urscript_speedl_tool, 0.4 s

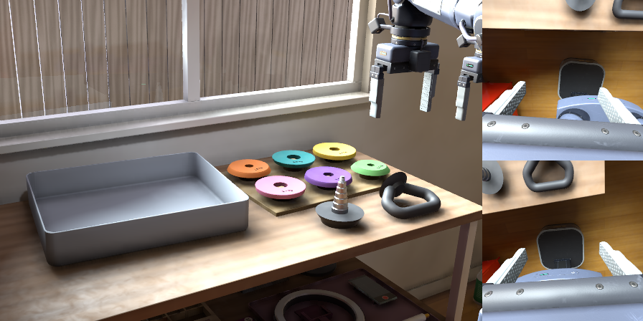R 537 335 1269, 0 100 0, 90 0 43, 110. L 309 283 1093, 0 100 0, 90 0 43, 110. Base. Camera 629, 1 34 94, 100 -2 0

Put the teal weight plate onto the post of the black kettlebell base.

speedl(in_tool([0.007, 0.000, 0.003, 0.00, 0.00, 0.00]), a=5) # right
rq_move(0) # right
speedl(in_tool([0.007, 0.000, 0.003, 0.00, 0.00, 0.00]), a=5) # left
rq_move(0) # left
set_base([0.199, 0.044, 0.060])
